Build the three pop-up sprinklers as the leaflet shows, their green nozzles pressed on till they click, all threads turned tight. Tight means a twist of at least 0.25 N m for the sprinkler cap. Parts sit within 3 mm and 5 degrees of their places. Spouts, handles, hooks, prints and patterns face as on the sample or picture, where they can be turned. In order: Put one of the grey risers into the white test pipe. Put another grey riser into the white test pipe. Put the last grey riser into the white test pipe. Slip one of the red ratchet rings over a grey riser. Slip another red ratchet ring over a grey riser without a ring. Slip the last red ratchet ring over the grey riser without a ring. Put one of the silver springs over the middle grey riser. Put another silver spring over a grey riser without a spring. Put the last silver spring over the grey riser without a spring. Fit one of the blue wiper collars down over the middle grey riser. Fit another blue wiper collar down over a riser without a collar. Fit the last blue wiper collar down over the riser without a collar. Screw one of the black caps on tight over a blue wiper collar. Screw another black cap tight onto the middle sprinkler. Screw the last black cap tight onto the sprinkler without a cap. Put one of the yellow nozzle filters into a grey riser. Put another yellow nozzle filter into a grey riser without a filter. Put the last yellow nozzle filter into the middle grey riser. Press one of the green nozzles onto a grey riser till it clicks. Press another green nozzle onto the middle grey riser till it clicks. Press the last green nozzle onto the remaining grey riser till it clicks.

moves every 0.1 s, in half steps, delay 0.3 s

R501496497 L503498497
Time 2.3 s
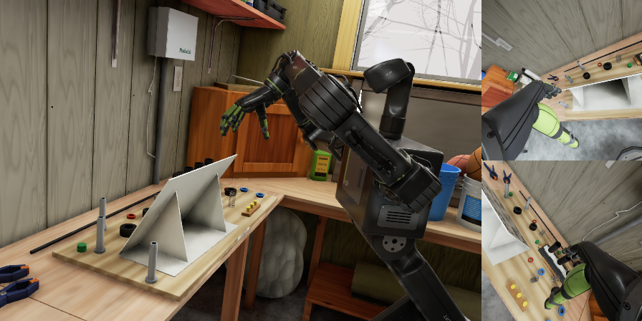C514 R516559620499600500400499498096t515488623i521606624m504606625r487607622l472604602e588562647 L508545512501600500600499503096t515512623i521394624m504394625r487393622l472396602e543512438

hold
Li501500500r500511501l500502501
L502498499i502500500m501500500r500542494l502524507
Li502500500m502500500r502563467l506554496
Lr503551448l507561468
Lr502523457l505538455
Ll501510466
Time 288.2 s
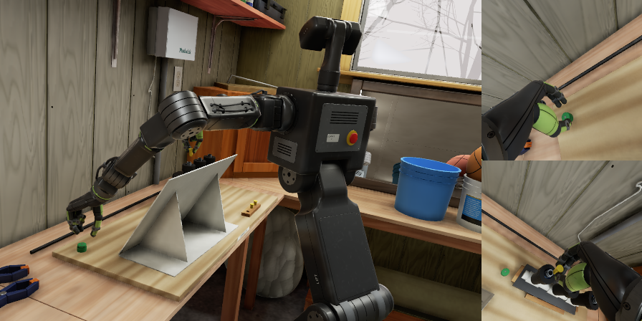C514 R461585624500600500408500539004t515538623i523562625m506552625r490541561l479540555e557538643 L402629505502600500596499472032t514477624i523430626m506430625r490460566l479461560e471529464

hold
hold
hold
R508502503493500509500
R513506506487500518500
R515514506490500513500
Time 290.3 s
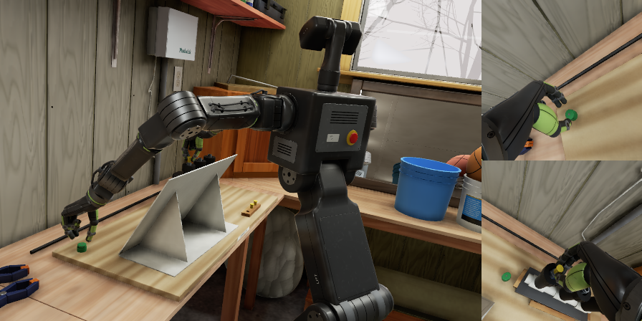C514 R461595625491599494408494539004t515538623i523562625m506552625r490541561l479540555e561547645 L401630503501600500596499472032t514477624i523430626m506430625r490460566l479461560e470530464

Rt500495500i500503500m500511500r500500502l500500501
Rt500496501i500498500m500509501l500499502
Rt500497501r500499503l500499503
Rt500497501i500498500r500499503
Rm500501500l500500502
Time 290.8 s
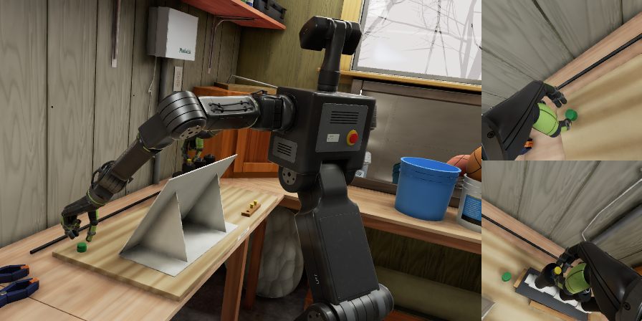C514 R461595625491599494408494539016t515533623i523567625m506560624r490541562l479540555e561547644 L401630503501600500596499472032t514477624i523430626m506430625r490460566l479461560e470530464

Rr500500502l500500502
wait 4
R504498499
hold
R504498501
R504496501
hold
R506494499t500497500i500503500m500503500
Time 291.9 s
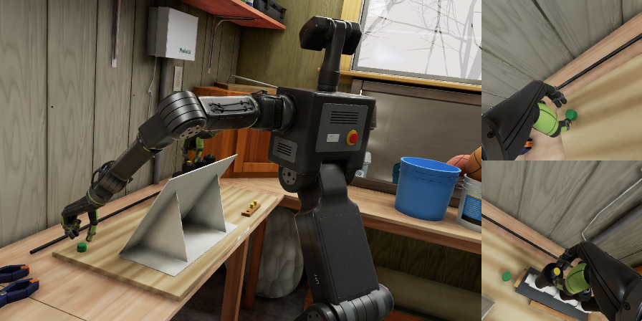C514 R461595625491599494408494539020t515530624i523564625m506564625r490540566l478539560e561547645 L401630503501600500596499472032t514477624i523430626m506430625r490460566l479461560e470530464

R518480501500502500500
R536466503
R568482504502504498500e539486534
R594508506503508496500
R604528506501508496500
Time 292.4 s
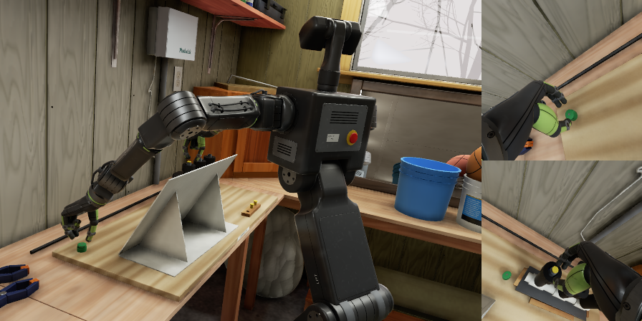C514 R463592625491599494409494540025t515527624i523567625m506567625r490540566l478539560e562546646 L401630503501600500596499472032t514477624i523430626m506430625r490460566l479461560e470530464

R602540505501508494500
R600548505503508494500
R598550505503506496500e569524523
R598554505501506496500e568524516
R596554504501508494500e567526512
